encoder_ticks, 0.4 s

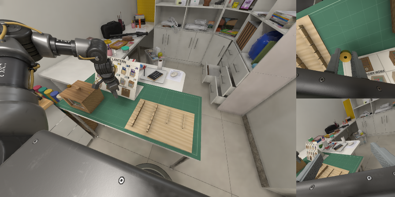R joints -39 57 65 132 -38 16 -88, 414 -438 383, 83 56 -7, 54 -83 -15, 110. L joints 112 50 -120 113 -72 8 114, 474 366 168, 0 -1 -100, 58 81 0, 25. Torso joints 705. Base. Head 18 49. Camera 124 24 643, 62 20 -76, 31 -95 0
1606,2700,2788,3551,1620,2236,1043,110,3321,2621,677,3334,1228,2134,3351,25,705,0,0,2048,2255,2609

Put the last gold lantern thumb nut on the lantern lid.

1605,2699,2787,3550,1620,2236,1043,110,3398,2752,638,3249,1157,2166,3358,0,705,0,0,2048,2254,2609
